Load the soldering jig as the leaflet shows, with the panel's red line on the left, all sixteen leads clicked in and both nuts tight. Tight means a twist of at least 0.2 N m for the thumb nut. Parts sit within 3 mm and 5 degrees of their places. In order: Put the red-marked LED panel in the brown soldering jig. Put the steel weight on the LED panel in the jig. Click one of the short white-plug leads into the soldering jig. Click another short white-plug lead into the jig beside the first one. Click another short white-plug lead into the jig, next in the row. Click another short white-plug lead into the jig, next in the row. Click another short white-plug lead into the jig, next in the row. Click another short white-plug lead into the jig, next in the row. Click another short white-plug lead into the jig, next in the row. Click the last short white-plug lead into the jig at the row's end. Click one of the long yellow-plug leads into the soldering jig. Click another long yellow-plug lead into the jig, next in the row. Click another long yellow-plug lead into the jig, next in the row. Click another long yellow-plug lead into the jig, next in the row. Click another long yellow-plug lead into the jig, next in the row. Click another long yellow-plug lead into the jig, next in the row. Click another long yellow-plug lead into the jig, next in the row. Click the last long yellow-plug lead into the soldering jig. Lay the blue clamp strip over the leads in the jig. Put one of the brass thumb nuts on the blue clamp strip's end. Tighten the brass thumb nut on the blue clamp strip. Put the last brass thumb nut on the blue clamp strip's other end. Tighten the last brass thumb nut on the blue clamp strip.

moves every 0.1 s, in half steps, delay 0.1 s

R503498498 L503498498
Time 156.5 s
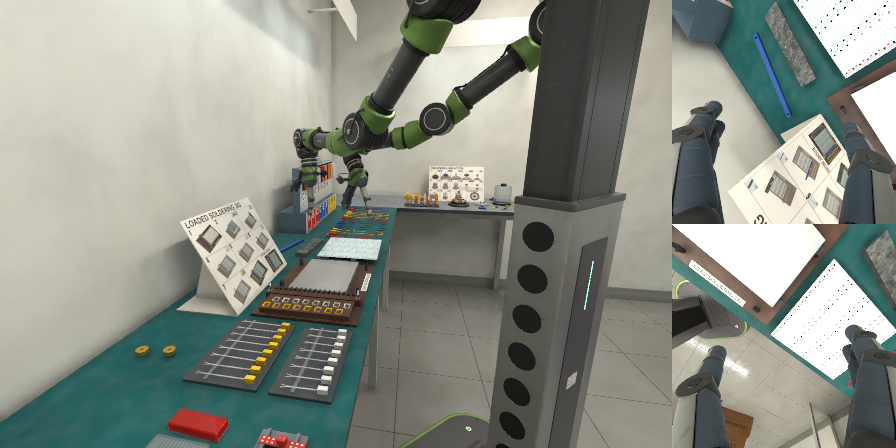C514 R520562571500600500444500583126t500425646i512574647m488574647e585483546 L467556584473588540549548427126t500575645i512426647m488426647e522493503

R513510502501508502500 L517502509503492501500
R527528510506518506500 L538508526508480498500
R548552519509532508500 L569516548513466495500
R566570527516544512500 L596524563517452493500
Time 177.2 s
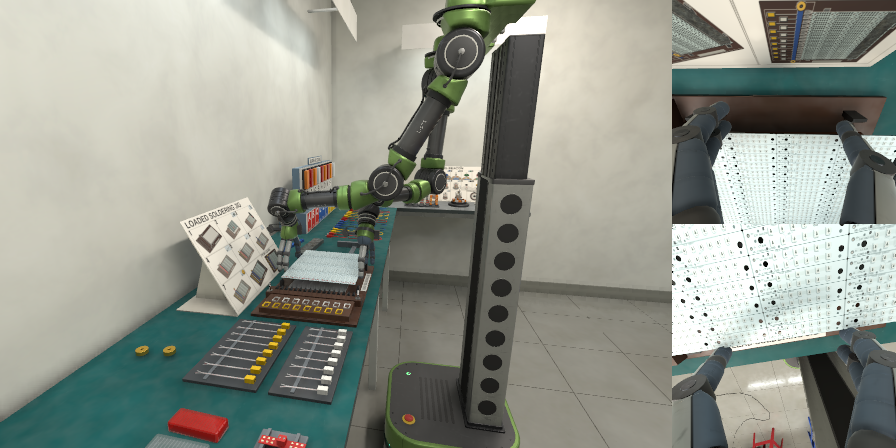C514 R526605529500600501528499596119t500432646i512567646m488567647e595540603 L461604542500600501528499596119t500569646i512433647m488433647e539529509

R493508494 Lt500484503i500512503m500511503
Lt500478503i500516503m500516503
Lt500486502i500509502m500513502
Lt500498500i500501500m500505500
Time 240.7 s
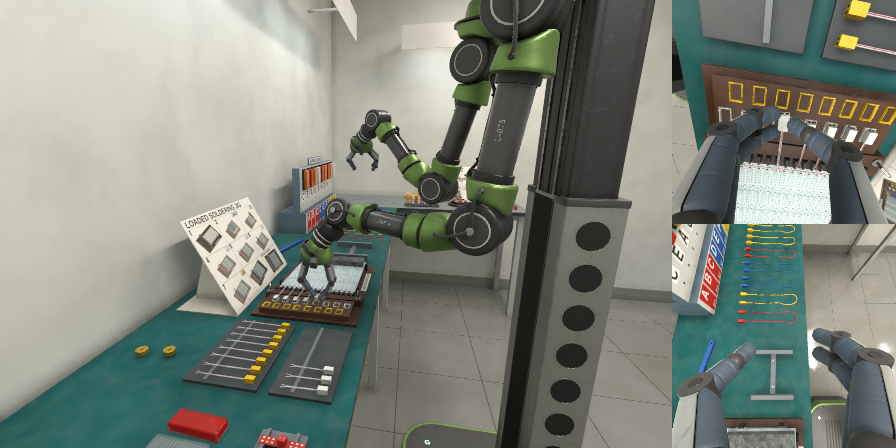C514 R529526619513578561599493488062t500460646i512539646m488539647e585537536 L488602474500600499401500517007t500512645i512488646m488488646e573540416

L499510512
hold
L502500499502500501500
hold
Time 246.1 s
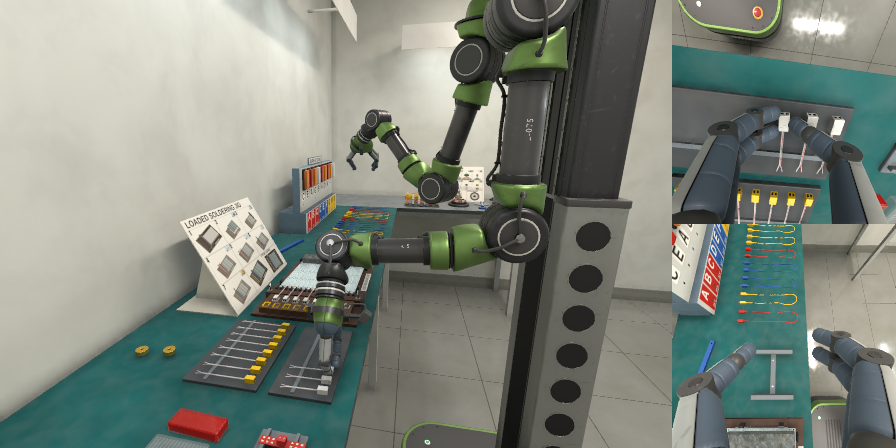C514 R529526619513578561599493488062t500460646i512539646m488539647e585537536 L498612408500600500484500401009t500514646i512488647m488487647e585540409

L501460498t500490496m500507497
L502450501500502500500i500508497
L500450515500508500500
L500458533500518500500
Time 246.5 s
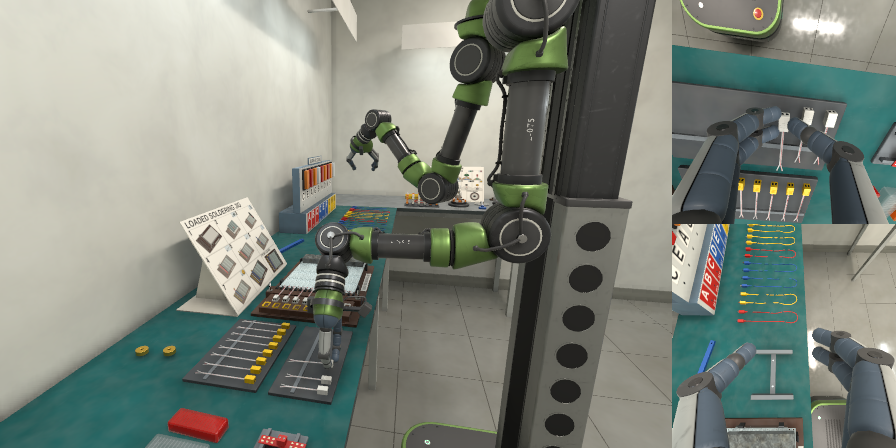C514 R529526619513578561599493488062t500460646i512539646m488539647e585537536 L498607408500600500484500401007t500512644i512489646m488488646e586540409

L499472560500538500500
L497484582500560500500
L497492607500580500500
L496496625500592500500
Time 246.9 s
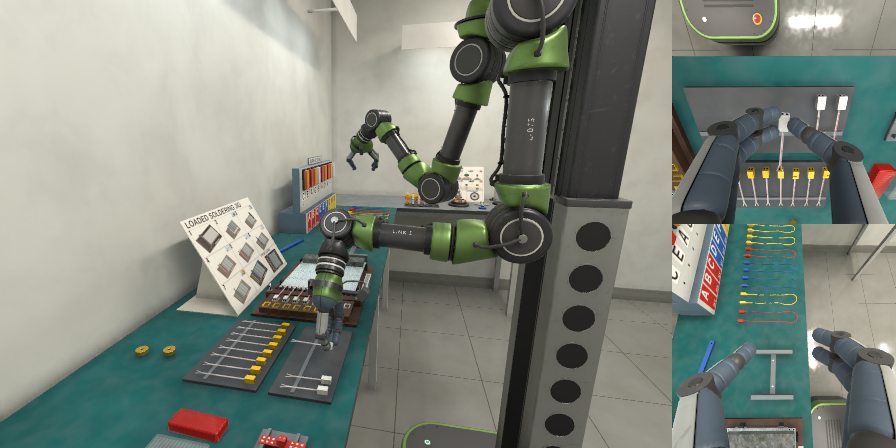C514 R529526619513578561599493488062t500460646i512539646m488539647e585537536 L498602416500600500467500406007t500512644i512488646m488488646e587540408

L495498635500598500500
L494498641502598501500
L494500641502600501500
L494498641502600501500
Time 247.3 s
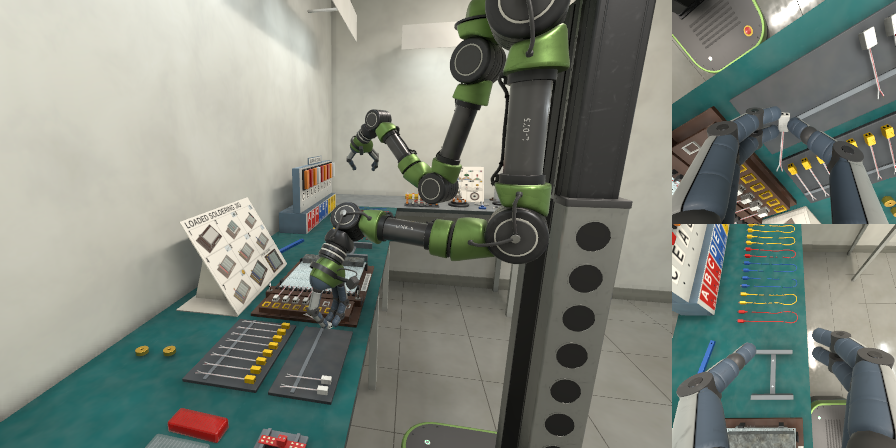C514 R529526619513578561599493488062t500460646i512539646m488539647e585537536 L497601437500600499424499435007t500512644i512488646m488488646e586540407

L494500639502598501500
L495498637504596499500
L495502619504588499500
L495504596504576501500
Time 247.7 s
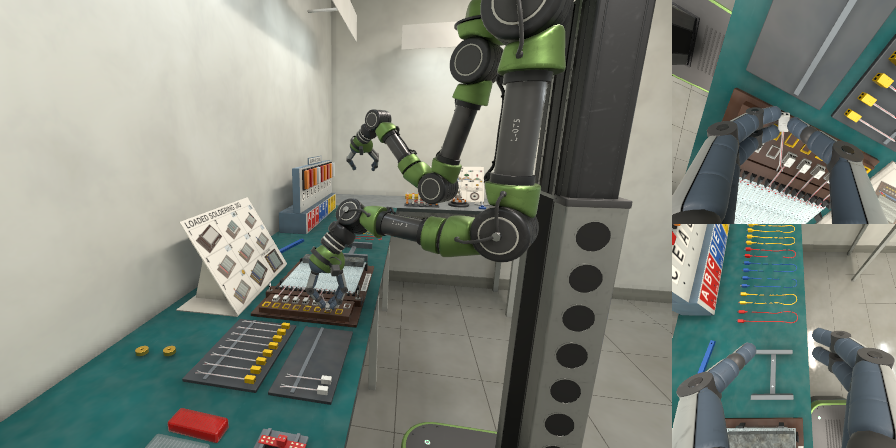C514 R529526619513578561599493488062t500460646i512539646m488539647e585537536 L496601460500600499401500485007t500512644i512488646m488488646e581540409

L496514569502554501500
L497520549502532501500
L501518529
L501510513502506501500
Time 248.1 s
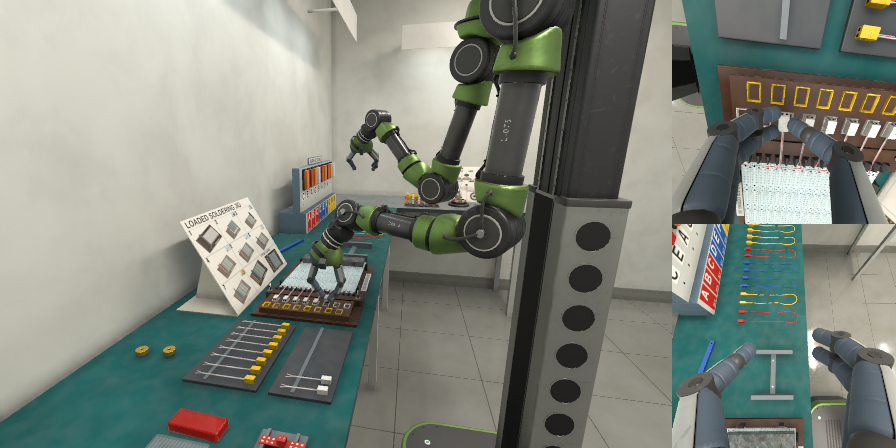C514 R529526619513578561599493488062t500460646i512539646m488539647e585537536 L495603474500600499402500520007t500512644i512488646m488488646e577540413

hold
hold
hold
L499506498502498501500
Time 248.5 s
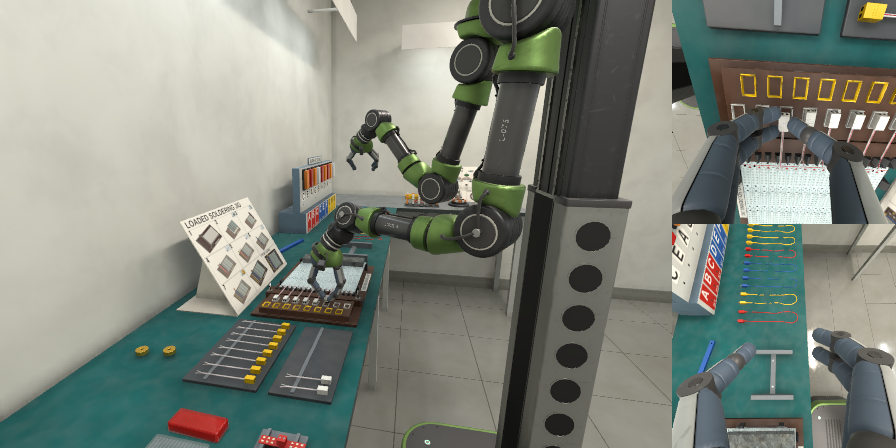C514 R529526619513578561599493488062t500460646i512539646m488539647e585537536 L495605476500600500403500523007t500512644i512488646m488488646e576540414

L496510499502496501500
L496514499
L498514499500498500500
L501516498
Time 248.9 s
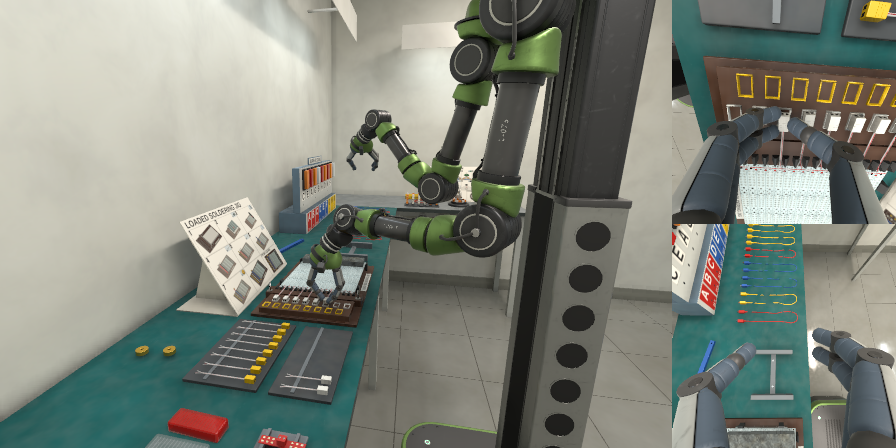C514 R529526619513578561599493488062t500460646i512539646m488539647e585537536 L494606476500600501402500522007t500512644i512488646m488488646e576540414

L502514499
L502510499
hold
hold
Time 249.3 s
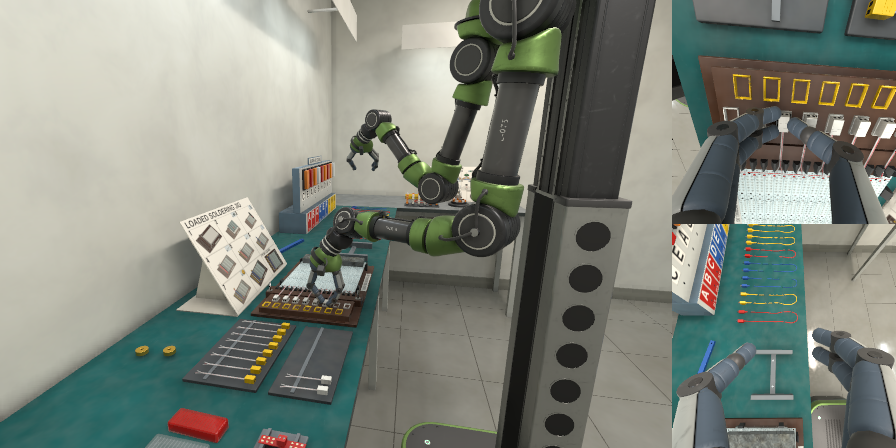C514 R529526619513578561599493488062t500460646i512539646m488539647e585537536 L494608476500600500402500521007t500512644i512488646m488488646e575540415

hold
L501500498t500494498i500506498m500505498
L501494498t500498499i500502499m500502499
L501486498t500501500i500499500m500499500
L502476494500498500500t500502500i500498500m500498500
L503466482500492500500
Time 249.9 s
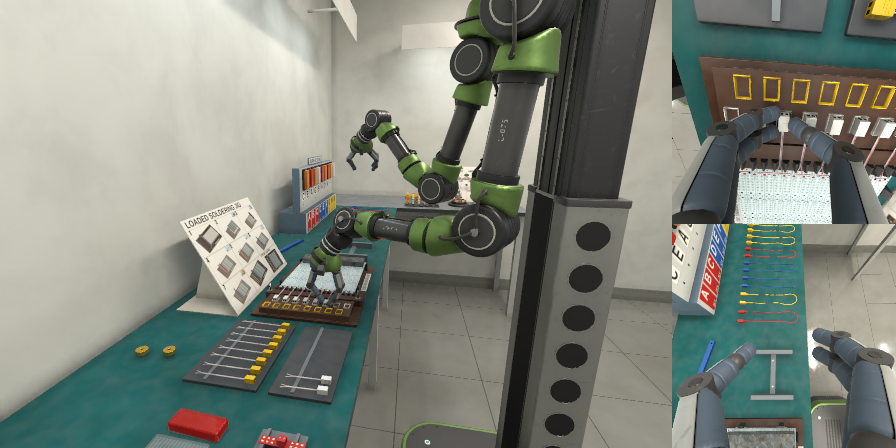C514 R529527619513578561599493488062t500460646i512539646m488539647e585537536 L494608476500600500402500521009t500513645i512487646m488487646e575540415

L504464462500482500500i500498500
L506474431500462500500t500502500i500498500m500499500
L507484403500440500500t500502501i500498500m500498501
L509494374500420500500t500502501
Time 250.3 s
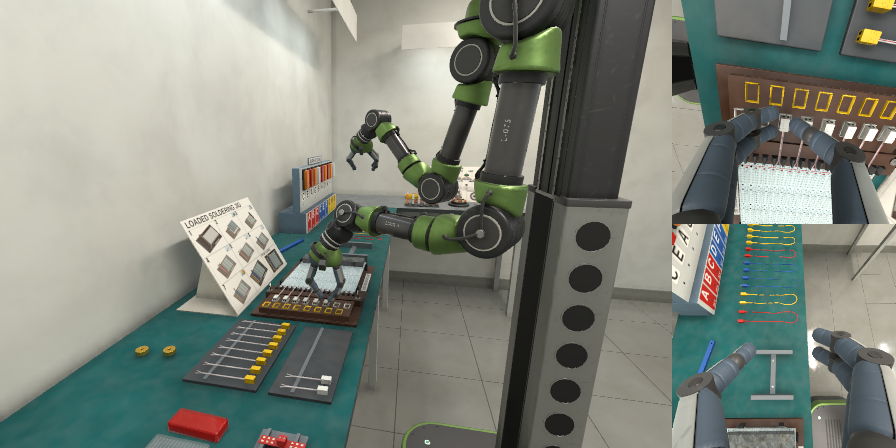C514 R529526619513578561599493488062t500460646i512539646m488539647e585537536 L494602471500600500401500513012t500515645i512485646m488486646e578540412

L509498356500408500500
L508498345498402499500
L509498341498400499500
L510500339498400499500
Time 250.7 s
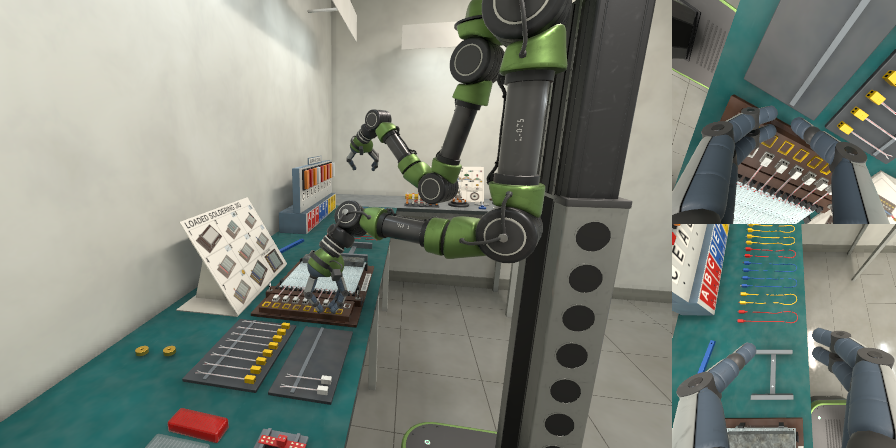C514 R529526619513578561599493488062t500460646i512539646m488539647e585537536 L496602450500600501406501466015t500517645i512484646m488484647e584540407

L510500339498400499500
L510500339498400499500
L510500345498402499500
L509506364496410499500
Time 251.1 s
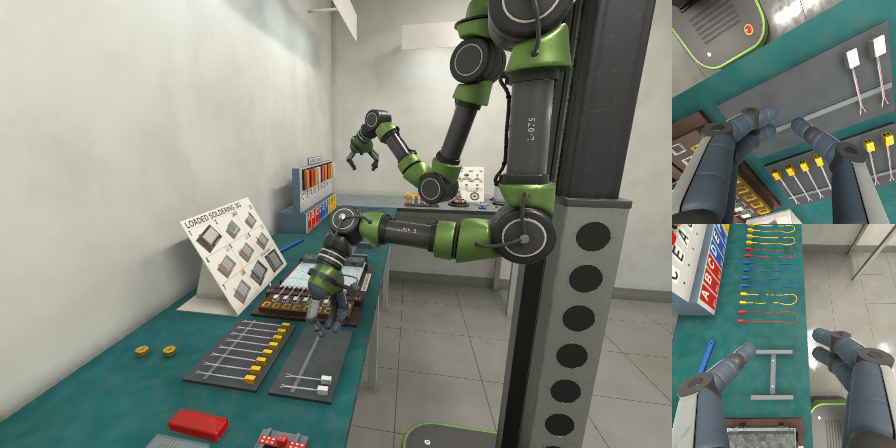C514 R529526619513578561599493488062t500460646i512539646m488539647e585537536 L497602424500600502439501421015t500517645i512484646m488484647e588540407

L508512390496422499500
L506524423496448499500
L503532449498472499500
L501528471
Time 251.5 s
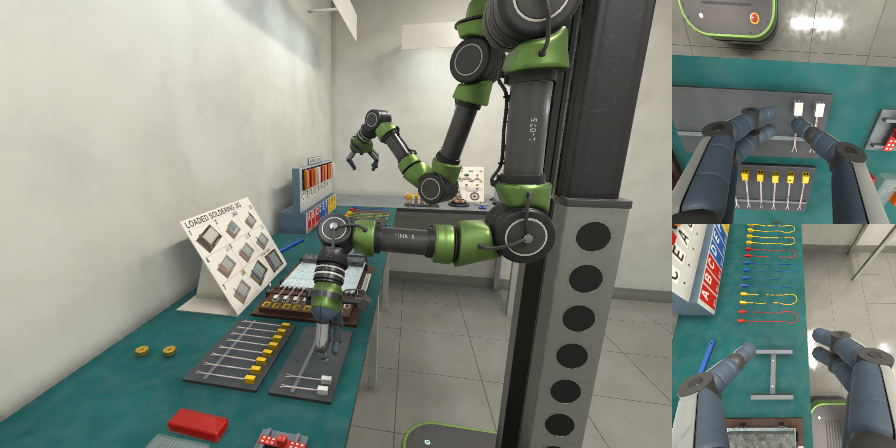C514 R529526619513578561599493488062t500460646i512539646m488539647e585537536 L498603404500600501480501402015t500517645i512484646m488484647e587540409

hold
hold
hold
hold
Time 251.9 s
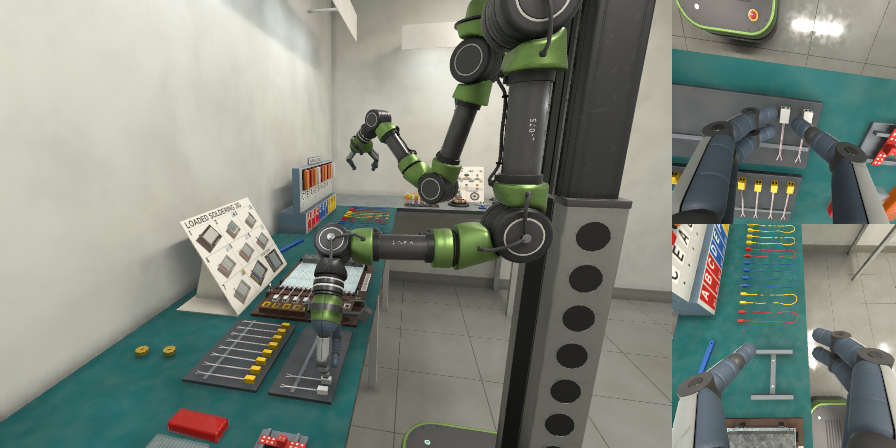C514 R529526619513578561599493488062t500460646i512539646m488539647e585537536 L498607401500600500484500401015t500517645i512484646m488484647e586540409

L500512500500498500500
L499524502500496500500
L499528502
L499526502
L499518502
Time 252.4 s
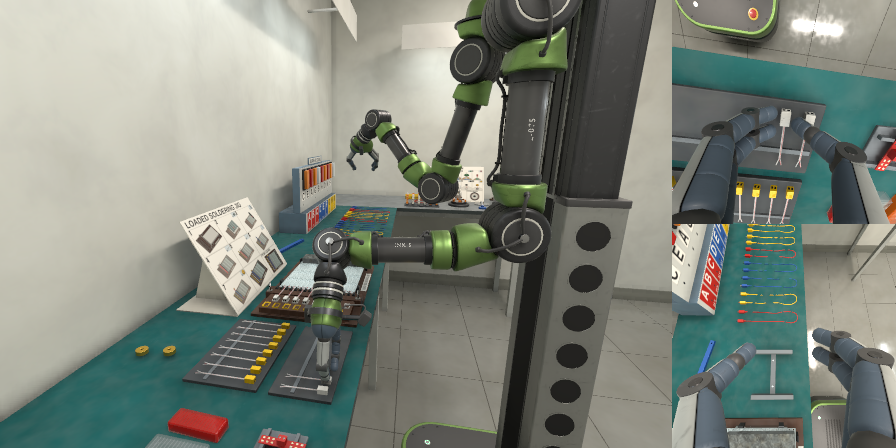C514 R529526619513578561599493488062t500460646i512539646m488539647e585537536 L498610401500600500485500401015t500517645i512484646m488484647e585540409

L501512502t500496500i500504500m500505500
L501504498t500495500
L502500492t500495500i500505500m500505500
L500500492500498500500t500499499i500501499m500502499
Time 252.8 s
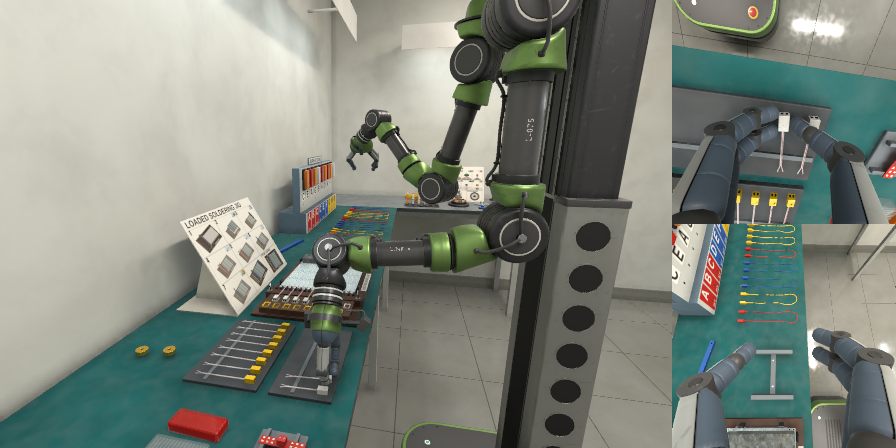C514 R529526619513578561599493488062t500460646i512539646m488539647e585537536 L498612402500600500486500401010t500514646i512486647m488487647e584540409

L502498494t500495498i500504499m500504498
L501488498t500491496i500506497m500507497
L502474499t500490495i500507497m500508497
L502460499t500490496i500508497m500508497
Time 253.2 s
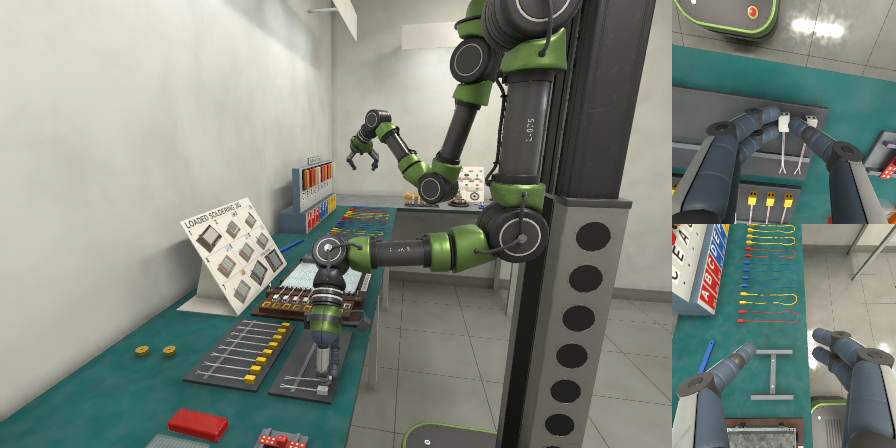C514 R529526619513578561599493488062t500460646i512539646m488539647e585537536 L497612401500600500486500401008t500513645i512487646m488488647e584540409

L502450501500502500500
L502450515500508500500m500509497
L503456534500518500500
L506472564500540500500
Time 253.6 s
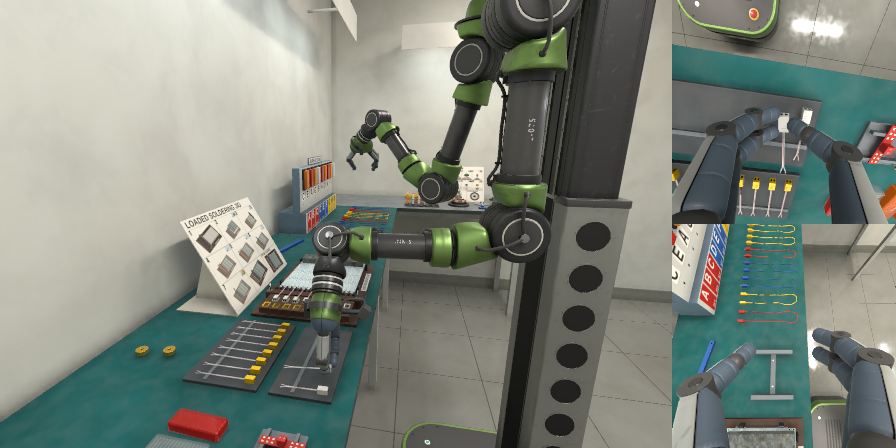C514 R529526619513578561599493488062t500460646i512539646m488539647e585537536 L497605401500600500485500401007t500512645i512487646m488488646e586540409

L509484591500562500500
L510492619500582500500
L511496637502592501500
L511498648502598501500
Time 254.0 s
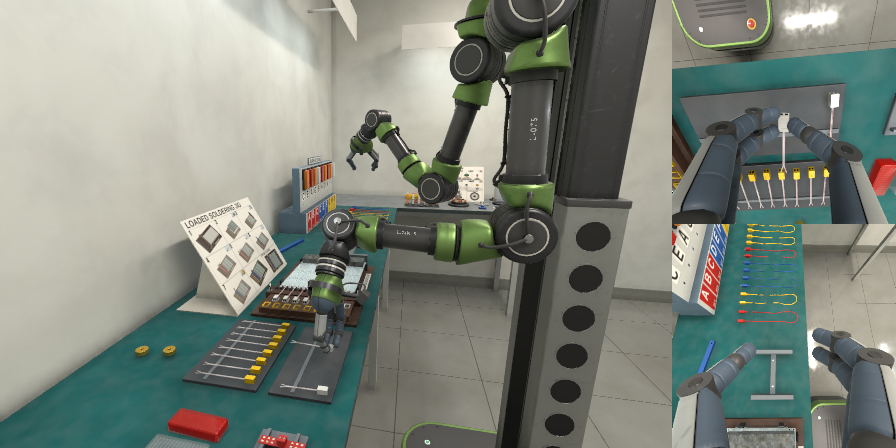C514 R529526619513578561599493488062t500460646i512539646m488539647e585537536 L498601414500600499458500409007t500512645i512488646m488489647e589540407

L511500652502600501500
L511500654502602501500
L511500654502602501500
L511498652504600501500
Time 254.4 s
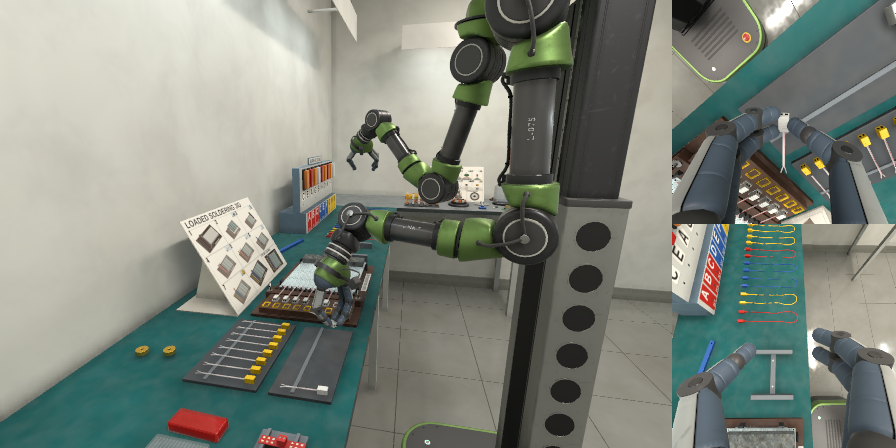C514 R529526619513578561599493487062t500460646i512539646m488539647e585537536 L500601438500600499416499445007t500512645i512488646m488489647e589540405

L511498648504598501500
L511500629504590499500
L509506608502578499500
L506516578502556501500
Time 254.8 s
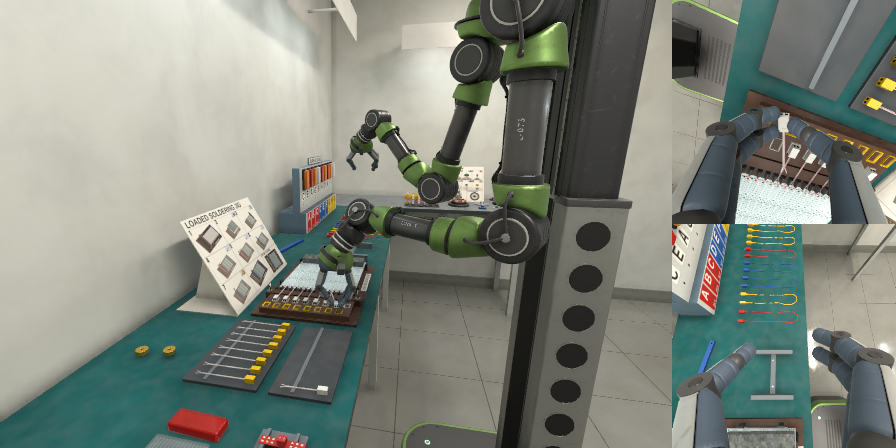C514 R529526619513578561599493488062t500460646i512539646m488539647e585537536 L502601463500600499400500497007t500512645i512488646m488489647e584540406

L504522555502534501500
L502518530
L503510513
L501502504
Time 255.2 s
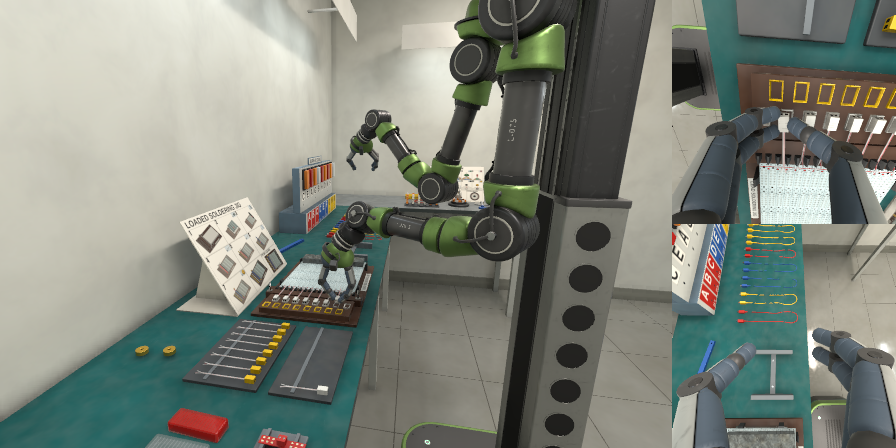C514 R529526619513578561599493488062t500460646i512539646m488539647e585537536 L502604474500600499403500523007t500512645i512488646m488489647e581540409

hold
L501500498502500501500
hold
hold
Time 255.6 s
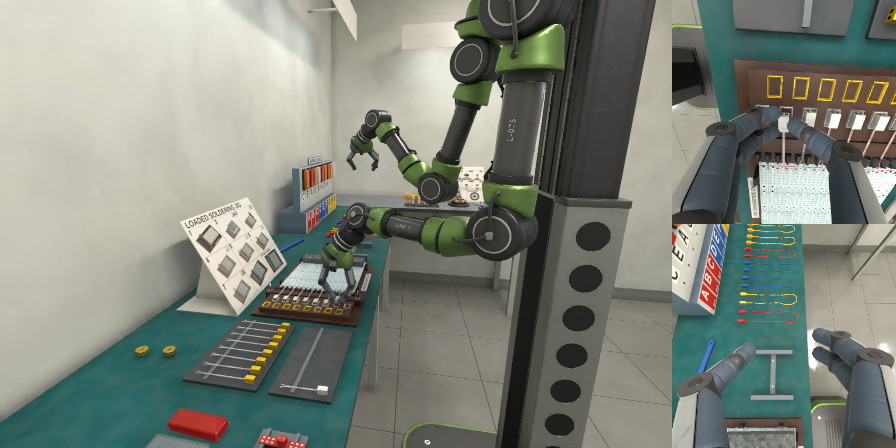C514 R529526619513578561599493488062t500460646i512539646m488539647e585537536 L502605474500600500403500523007t500512645i512488646m488489647e581540410

hold
L500502500500506500500
L498504499500512500500
L498506499
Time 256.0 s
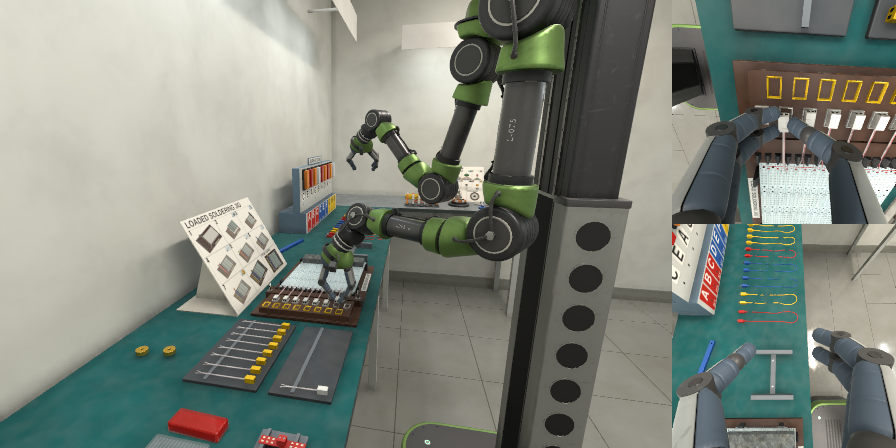C514 R529526619513578561599493488062t500460646i512539646m488539647e585537536 L502605474500600500403500525007t500512645i512488646m488489647e581540409

L498506499
L500508500
L501510498
L501514498
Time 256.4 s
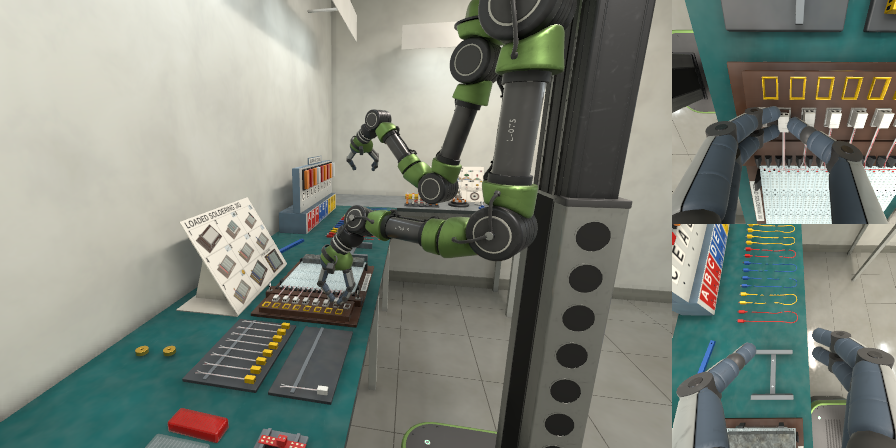C514 R529526619513578561599493488062t500460646i512539646m488539647e585537536 L502606475500600500404500528007t500512645i512488646m488489647e581540410

L501514496
L501510498
hold
hold
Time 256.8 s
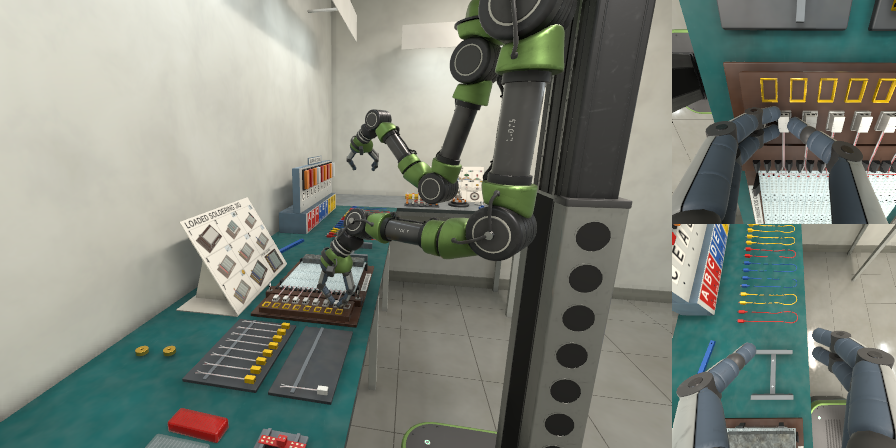C514 R529526619513578561599493488062t500460646i512539646m488539647e585537536 L502608474500600500404500528007t500512645i512488646m488489647e580540410

hold
L502498499t500496498i500504498m500504498
L502494499t500501500i500501500m500501500
L502484499t500501500i500498500m500498500
L502474494t500502500i500497500m500497500
L501466482500492500500
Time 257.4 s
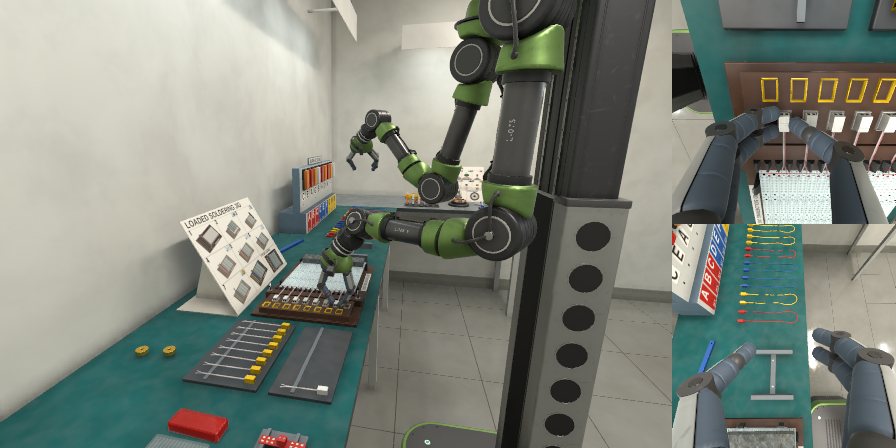C514 R529527619513578561599493488062t500460646i512539646m488539647e585537536 L502608474500600500404500528010t500514645i512487646m488488647e581540410

L501466459500482500500t500502500i500499500m500497500
L497474427500458500500i500499500
L495484393500436500500t500501500
L493494364500416500500t500501500
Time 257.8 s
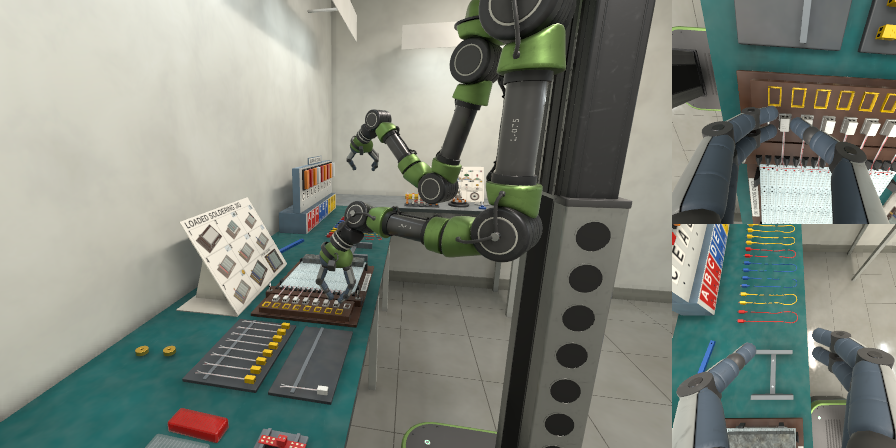C514 R529526619513578561599493488062t500460646i512539646m488539647e585537536 L501602469500600500402500520014t500516645i512485646m488485647e583540408

L491498345500404500500
L491500332498398499500
L490500328498396499500i500500501
L490500328498396501500
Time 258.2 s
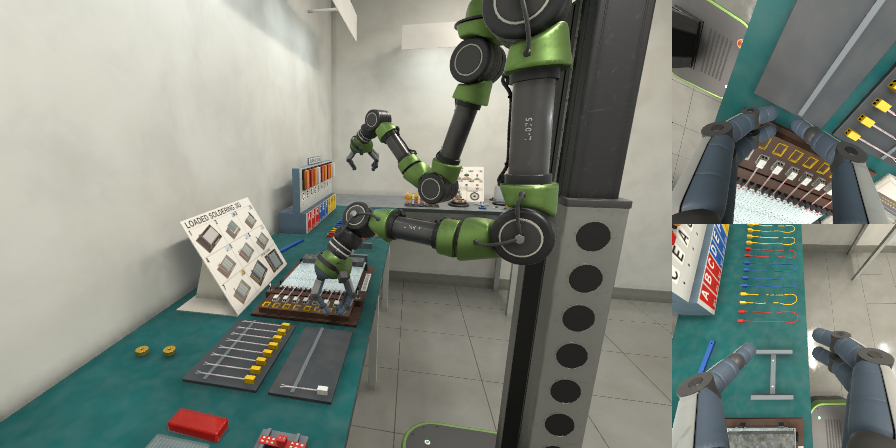C514 R529526619513578561599493488062t500460646i512539646m488539647e585537536 L500602446500600501405501470015t500517645i512484646m488484647e589540404

L492500328498396501500
L492500328498398499500
L493500333498400499500
L491504353496406499500
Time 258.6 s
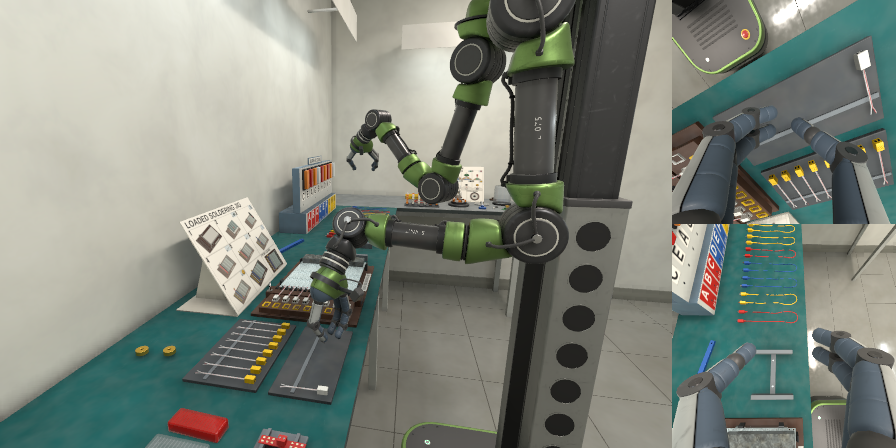C514 R529526619513578561599493488062t500460646i512539646m488539647e585537536 L498602419500600502437501423015t500517645i512484647m488484647e592540406

L495510379496418499500
L496522414496444499500
L499532442
L500528469498488499500
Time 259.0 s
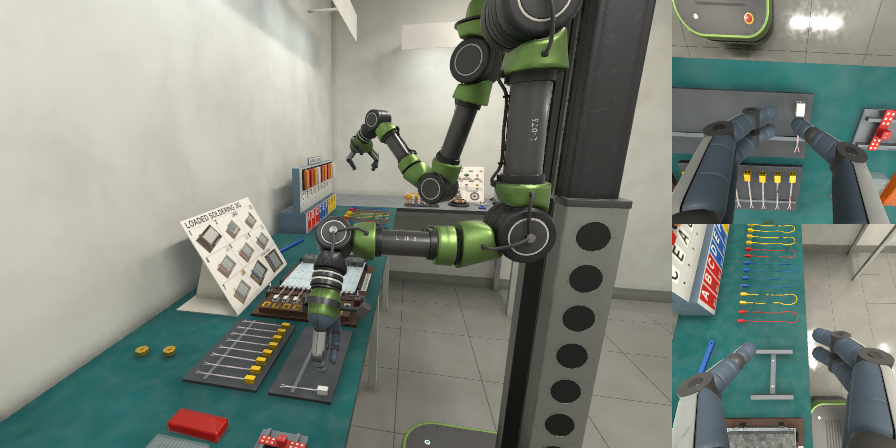C514 R529526619513578561599493488062t500460646i512539646m488539647e585537536 L497603397500600501479501402015t500517645i512484647m488484647e587540409

L502518486
hold
hold
hold
